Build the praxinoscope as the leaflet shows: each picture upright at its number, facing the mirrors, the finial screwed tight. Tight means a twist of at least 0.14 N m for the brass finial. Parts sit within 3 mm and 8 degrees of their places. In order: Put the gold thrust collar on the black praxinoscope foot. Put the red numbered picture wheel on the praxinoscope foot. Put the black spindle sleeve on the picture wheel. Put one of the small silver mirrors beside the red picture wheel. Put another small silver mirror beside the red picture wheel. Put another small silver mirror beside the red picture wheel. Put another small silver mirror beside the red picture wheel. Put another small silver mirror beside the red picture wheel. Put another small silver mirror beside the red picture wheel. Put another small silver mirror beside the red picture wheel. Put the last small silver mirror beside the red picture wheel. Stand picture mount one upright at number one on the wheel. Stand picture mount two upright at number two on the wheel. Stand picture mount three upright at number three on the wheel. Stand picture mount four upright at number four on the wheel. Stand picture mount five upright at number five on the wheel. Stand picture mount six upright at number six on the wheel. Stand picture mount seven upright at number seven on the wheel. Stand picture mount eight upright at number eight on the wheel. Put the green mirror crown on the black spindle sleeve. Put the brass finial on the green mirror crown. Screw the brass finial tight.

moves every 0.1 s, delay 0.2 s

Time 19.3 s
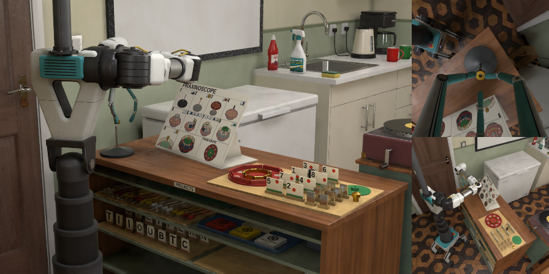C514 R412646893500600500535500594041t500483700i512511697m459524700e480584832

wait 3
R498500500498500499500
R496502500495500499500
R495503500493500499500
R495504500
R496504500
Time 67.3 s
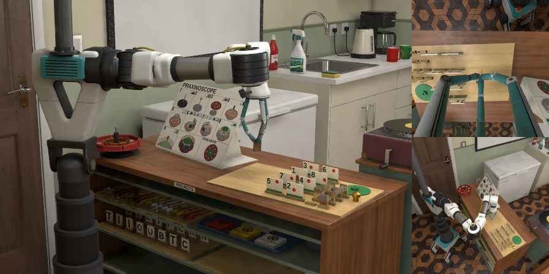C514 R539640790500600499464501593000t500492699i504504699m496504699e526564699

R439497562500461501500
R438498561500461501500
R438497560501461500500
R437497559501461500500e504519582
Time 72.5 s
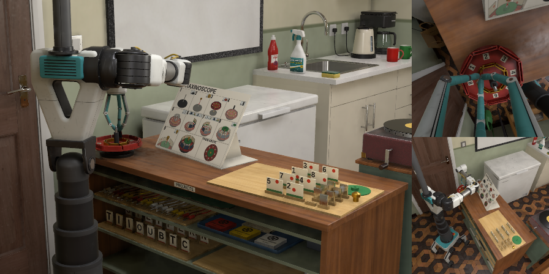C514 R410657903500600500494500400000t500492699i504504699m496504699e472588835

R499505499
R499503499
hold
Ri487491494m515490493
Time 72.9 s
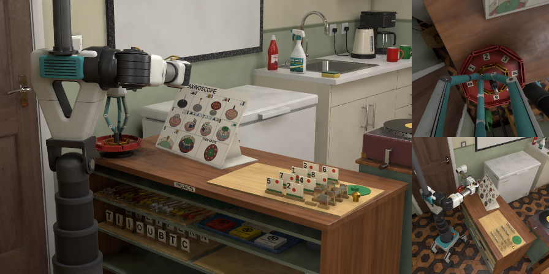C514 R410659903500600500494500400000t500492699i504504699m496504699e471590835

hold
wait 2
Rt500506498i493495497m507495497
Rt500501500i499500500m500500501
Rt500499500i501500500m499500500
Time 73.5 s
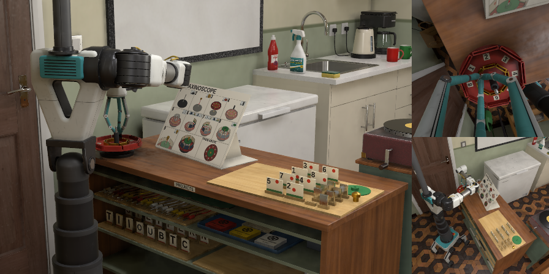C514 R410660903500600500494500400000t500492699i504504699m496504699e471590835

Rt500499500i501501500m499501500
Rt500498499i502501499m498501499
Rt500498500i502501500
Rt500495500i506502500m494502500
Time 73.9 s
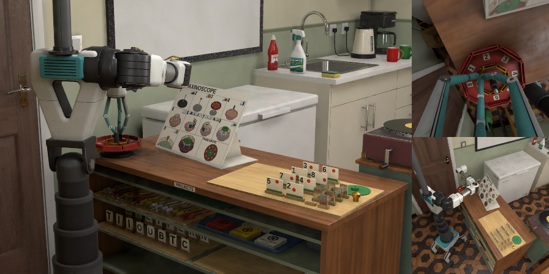C514 R410660903500600500494500400005t500490699i506505699m494505700e471590835

Rm494502500
Rt500498500i504501500
hold
R499499498i501500500
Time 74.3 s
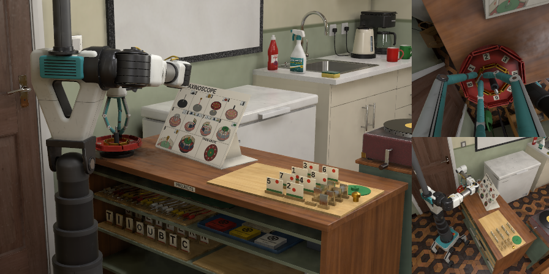C514 R410660903500600500494500400016t500485699i512507699m488508699e471590835

hold
R499498497
R499498497
R499493497
R498485498
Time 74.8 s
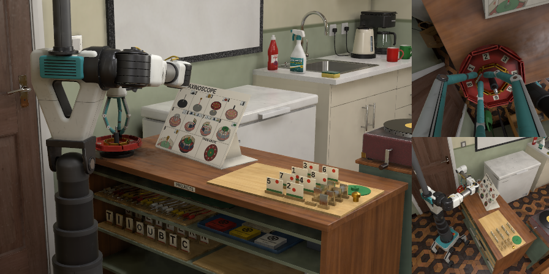C514 R410660903500600500494500400017t500485699i513508699m487508699e472590835

R500473498
R502459497500501500500
R514457489500507500500
R534465477500518500500
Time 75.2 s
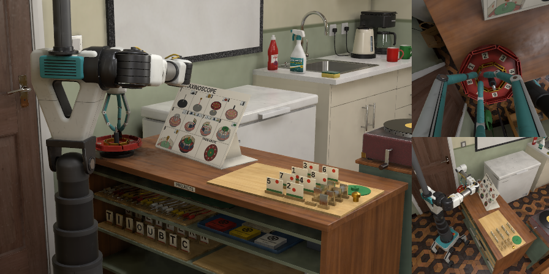C514 R410655902500600500494500400017t500485699i513508699m487508699e472588835

R552480464499527500500e558496475
R564490457499533500500
R569496453499535500500
R569499451499536500500
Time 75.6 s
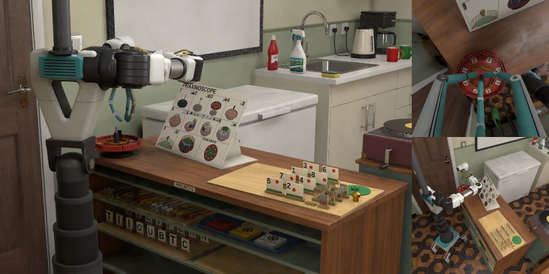C514 R420645895500600501475501403017t500485699i513507699m487508699e482584831

R568501451499537500500
R567501450499537500500
R566501449499537499500
R566501448499537499500e553497438
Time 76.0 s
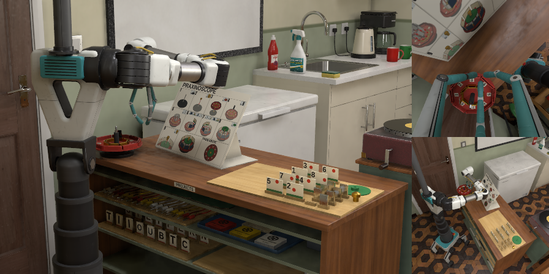C514 R442645880499600501440500420017t500485699i513508699m487508699e504586817

R566501448499537499500
R565501447499537500500
R564501446499537500500
R564501446499537500500
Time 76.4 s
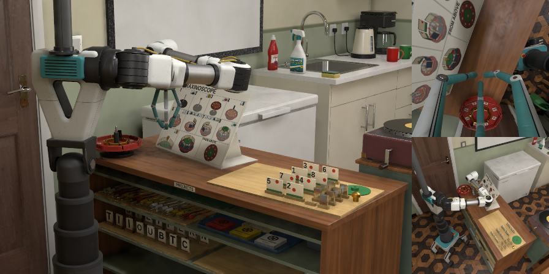C514 R464645864500600501413500451017t500485699i513508699m487508699e521586797

R564502445499537500500
R563502444499537500500
R562502443499537500500
R561501442499537499500
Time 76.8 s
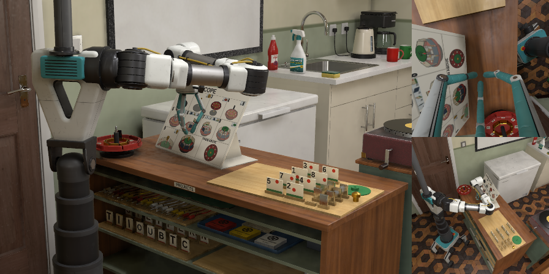C514 R484646847500600501401500489017t500485699i513508699m487508699e533584773

R561501442499537499500
R560501442499537499500
R560502441500537500500
R559502440500537500500
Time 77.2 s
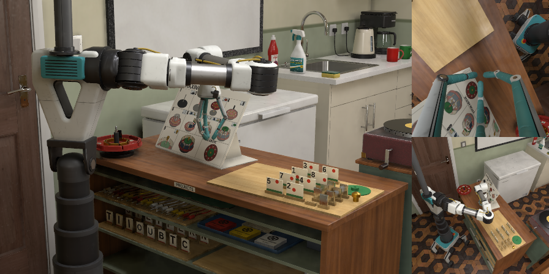C514 R504647828500600500404500529017t500485699i513508699m487508699e538579746

R559502439500537500500
R558502439500537500500e480474430
R557502438500536499500
R556502438500537499500
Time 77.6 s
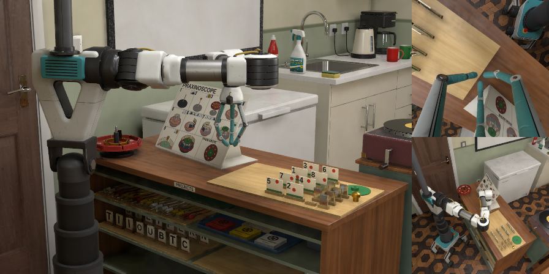C514 R522648809499600500424499565017t500485699i513508699m487508699e535570721

R555503436499537500500
R555503436499537500500e474482453
R554503435500537500500e474485459
R554502435500537499500e475487463
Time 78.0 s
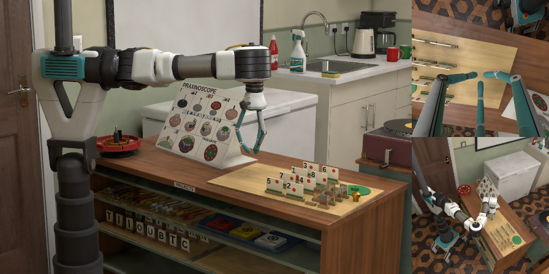C514 R540650789499600500456500590017t500485699i513508699m487508699e527562701

R553502434500537499500e477489469
R552502434500536499500e480491475
R552503433499536499500e482494478
R551504432500536500500
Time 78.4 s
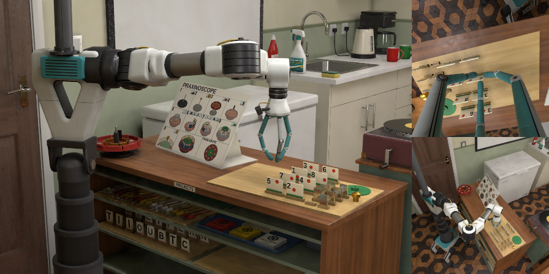C514 R557651769500600500495499600017t500485699i513508699m487508699e518558689

R550504432500537500500
R549504431500537499500
R546506435499535499500
R540510442499531499500
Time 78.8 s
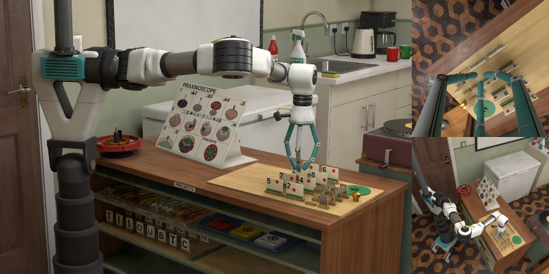C514 R573653747499600501534500594017t500485699i513508699m487508699e512556682

R530515455499523499500
R519520472499515499500
R509523486e508512506
R503522495e509512507
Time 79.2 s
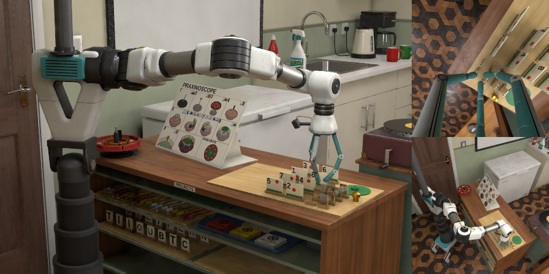C514 R586656729500600500562500578017t500485699i513508699m487508699e511555680

R500520499
R499517499
R499513500
R499511500
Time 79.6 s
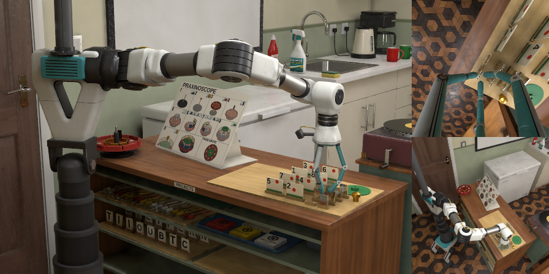C514 R587664727500600500565500576017t500485699i513508699m487508699e512557681

R499508501
R498506501
hold
hold
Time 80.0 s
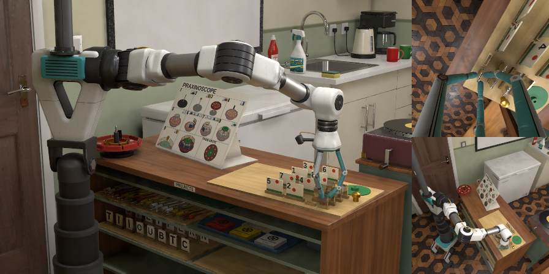C514 R588668727500600500565500576017t500485699i513508699m487508699e513558682

R499500500
R499499500
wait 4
R499498501
R499498502
hold
hold
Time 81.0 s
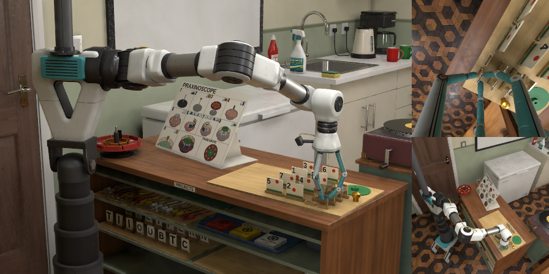C514 R587668727500600500565500576017t500485699i513508699m487508699e514558682

hold
hold
Rt500504500i497498500m503498500
hold
Rt500504500i497498500m503498500
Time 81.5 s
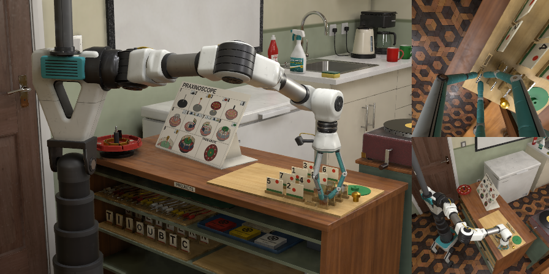C514 R588668727500600500565500576017t500485699i513507699m487508699e514558683

Rt500504500i497498500m503498500
Rt500504500i497498500m503498500
Rt500499500i496498500m503498500
Ri501500500m504497500
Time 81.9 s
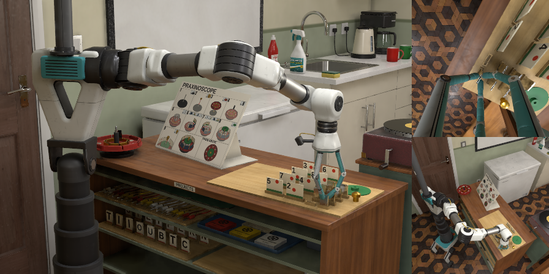C514 R588668727500600500565500576008t500490699i509505699m491506699e514558683

Rm504497500
Rm504497500
Rt500503499i496498499m502498499
Rt500508497i490494496m507495496
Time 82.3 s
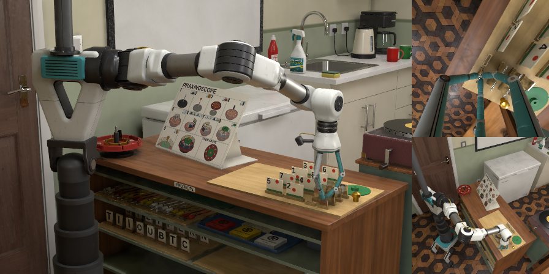C514 R588668727500600500565500576006t500488699i509505699m495504700e514558683

Rt500513496i485491494m512492494
R499495500t500512496i486492494m513491493
R499489500
R499477500
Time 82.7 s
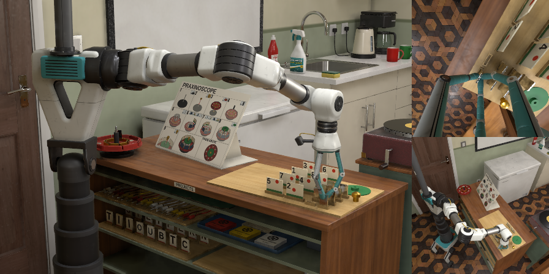C514 R588668727500600500565500576001t500491699i505503698m496503699e514558683

R498463500
R496448503500499500500
R493434507500497500500e492492493
R484435520500492501500e493492495
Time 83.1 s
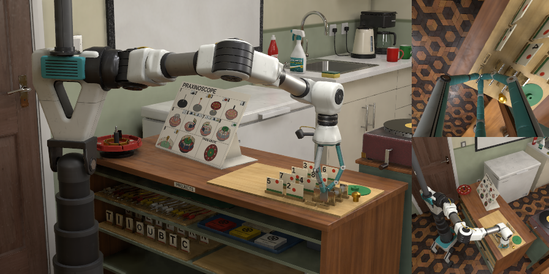C514 R588661727500600500565500576000t500491699i505503698m496503699e512557681

R471450538500484501500
R459469554500477501500
R451484564500472500500
R447492567500470500500
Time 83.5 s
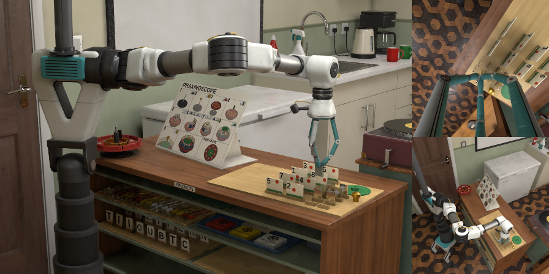C514 R582643734500600500557500582000t500491699i505503698m496503699e509553679

R446495568500469500500e516507516
R445497568500469501500e519510519
R444497568500469501500e522512523
R443497567500469501500e524513527
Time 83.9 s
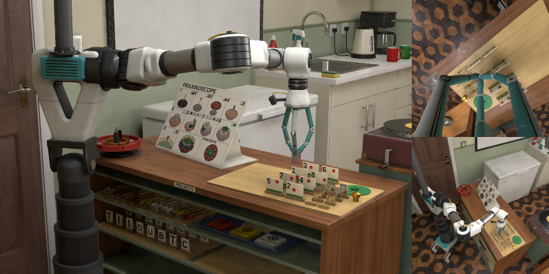C514 R567640756501600500528500596000t500491699i505503698m496503699e511553681

R442497567501469501500
R442497566501469501500
R441497565501469500500
R441497564500470500500
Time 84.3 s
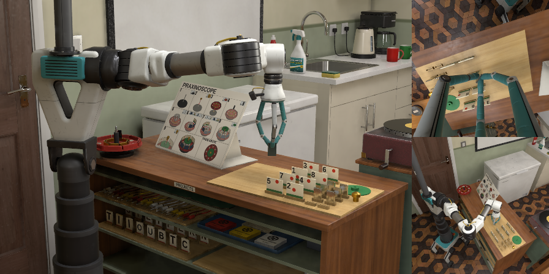C514 R550640777500600500494500600000t500491699i505503698m496503699e519556689

R440497563500469500500
R439498563500469501500
R438498562500469501500
R437498562500469501500
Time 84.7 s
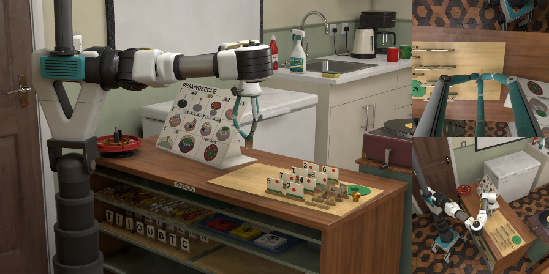C514 R532639798500600500462500592000t500491699i505503698m496503699e528562704

R437497561501469500500
R436497560501469500500
R436497559501469500500e504528582
R435497559501470500500
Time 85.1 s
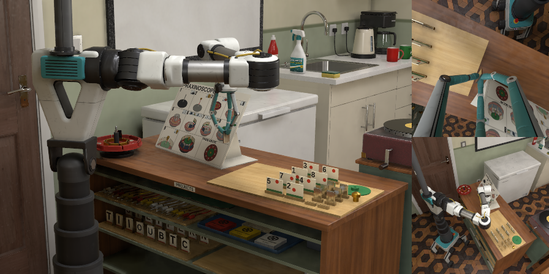C514 R513639818500600500433500574000t500491699i505503698m496503699e536572727

R435497558501469500500m512490494
R434497557501469500500
R433497556500469500500
R433497556501469500500
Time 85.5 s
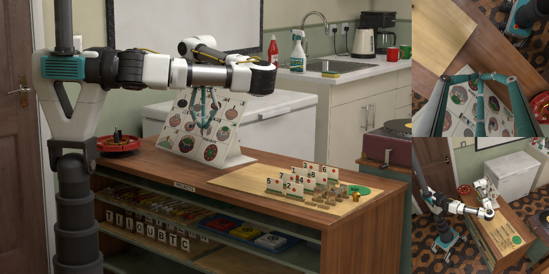C514 R494639837500600500412500548000t500491699i505503698m496503699e537581755

R432498556500469500500e468501578
R432498555501469500500e464494574
R432497554501470500500e459492571
R431498553501470500500e456487567
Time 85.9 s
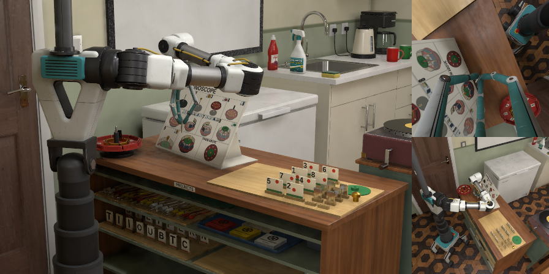C514 R473638856500600499401500515000t500491699i505503698m496503699e529586783

R430498553501470500500e452485563
R430498552501469500500e447486560
R430497551501469500500e442491556
R429498551501469500500e438493552
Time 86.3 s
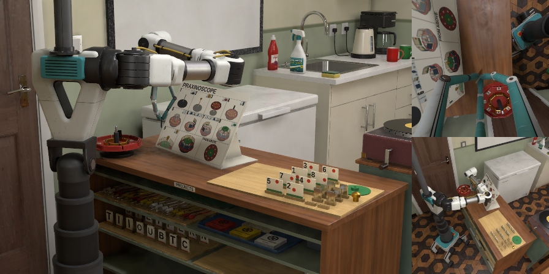C514 R452638874500600499402500482000t500491699i505503698m496503699e516582806

R429498550501469500500
R433505546502472500500
R441517539502475500500
R456531529502482500500
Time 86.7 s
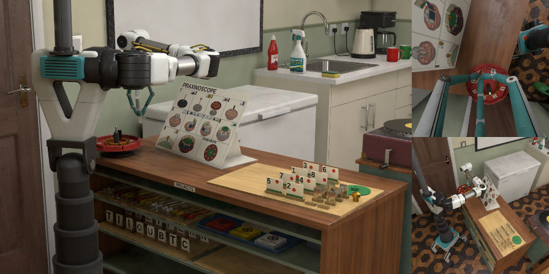C514 R431638891500600499413500450000t500491699i505503698m496503699e496579824

R474541516501489501500
R489540507
R497531501
R499520499
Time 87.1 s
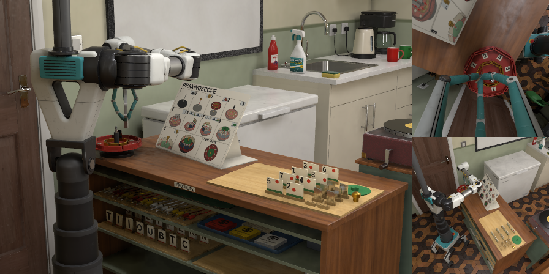C514 R417647900500600499424500434000t500491699i505503698m496503699e480582833

R499510499
R499505499
hold
hold
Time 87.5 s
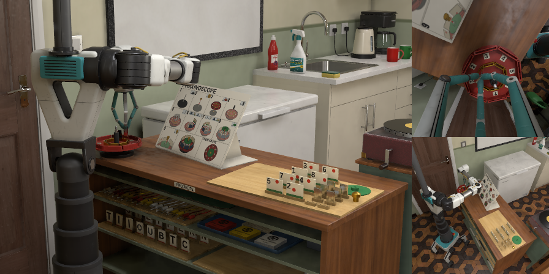C514 R417654900499600500425500434000t500491699i505503698m496503699e480587832

hold
hold
R498499499500500499500
hold
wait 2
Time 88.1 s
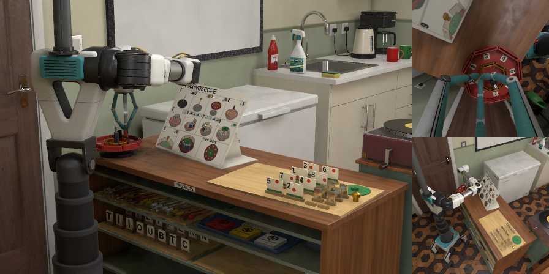C514 R417655900499600500425500434000t500491699i505503698m496503699e480587832

hold
hold
R499499499
R499499498
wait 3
R498500498501498499500
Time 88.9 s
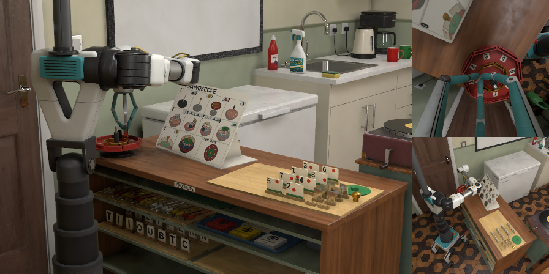C514 R417655900500600500425500434000t500491699i505503698m496503699e479587832

R498501497502497499500
R498502497502497499500
R498503498
R498503499501499500500
R498504499
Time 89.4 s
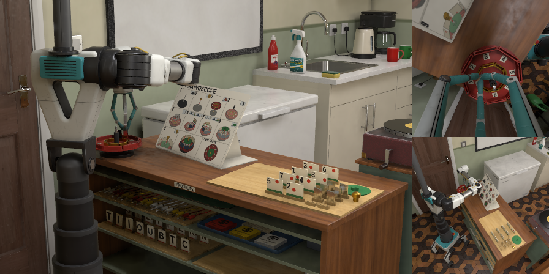C514 R417655900501600501427502432000t500491699i505503698m496503699e480587832

R499505499
R499506499
R499507499
R499507499
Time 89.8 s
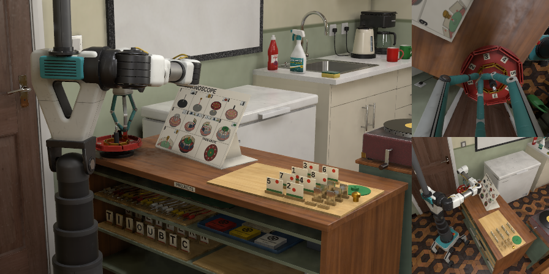C514 R417657900501600502427502432000t500491699i505503698m496503699e480588832

hold
R499503499
hold
hold
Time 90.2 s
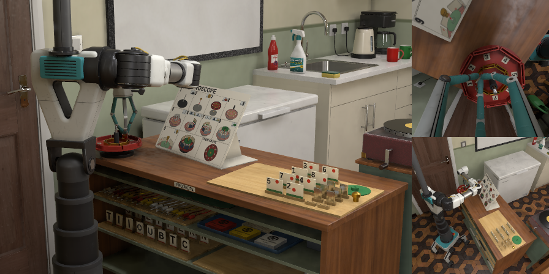C514 R417659899501600502427502431000t500491699i505503698m496503699e480589832

hold
hold
Rm512489494
hold
hold
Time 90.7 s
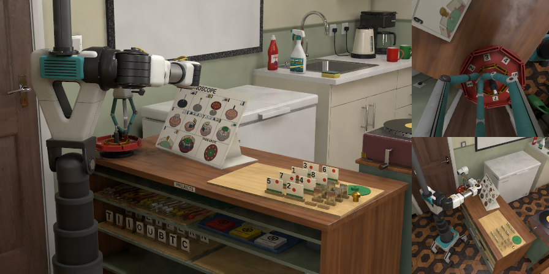C514 R417660899501600502427502432000t500491699i505503698m496503699e480590831

Rt500506498i494496497m506495497
Rt500501500i500500501m501500500
Rt500499500i501500500m499500500
R498499499t500499500i501501500m499500500
Rt500498499i502501499m498501499
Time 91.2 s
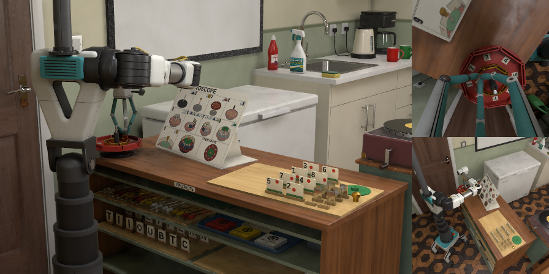C514 R417660899501600502427502432002t500490699i505504699m496503699e480590831

Rt500498500i502501500m498501500
Rt500495500i505502500m493504500
Rt500497501i505502501
Ri504502501
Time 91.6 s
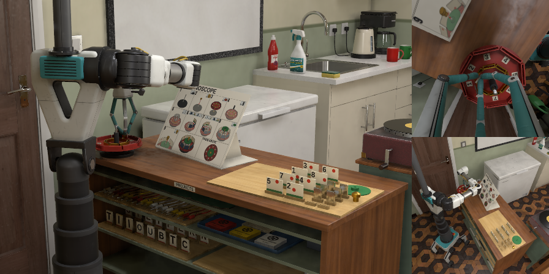C514 R417660899501600502427502431007t500487699i507505698m494504699e480590832

hold
hold
R498498498
Ri501500500
R498497497m499500500
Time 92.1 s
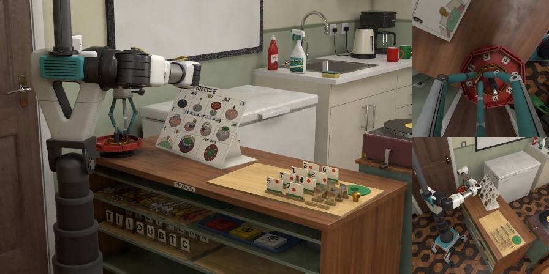C514 R417660899501600502427502431017t500484700i512507699m487508699e480590832

R498493498
R498485498
R500472498499500500500e501484502
R503459497499502500500e505476501
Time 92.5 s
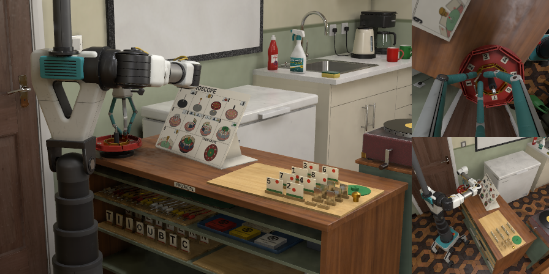C514 R416659899501600502427502432018t500484700i513507699m487508699e480590831

R516456488498508501500e518478495
R535467474498517501500e538487483
R554481462498524501500
R565491454499529500500
